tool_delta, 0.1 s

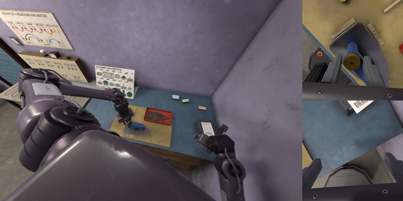R 306 602 170, 20 94 28, 81 0 -59, 110. L -179 699 354, 0 100 0, 81 0 58, 36. Head 36 51. Camera 839, 0 78 63, 100 0 0

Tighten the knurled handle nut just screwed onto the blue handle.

R500500500 L499499500500500442500 E500500
